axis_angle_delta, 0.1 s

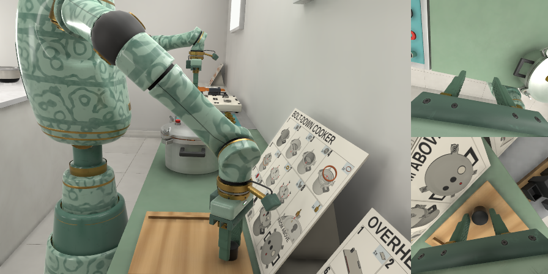R 391 -553 29, 1 1 -100, -60 -80 -1, 44. L 411 329 254, 0 0 -100, -13 -99 0, 60. Base. Camera 242 -1114 422, 15 95 -27, 99 -14 4

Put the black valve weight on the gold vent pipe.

right position: -0.1 0.0 0.1; rotation: -0.96 0.29 0.00 0.5; gripper: 0.4
base: 0.0 0.0 0.0
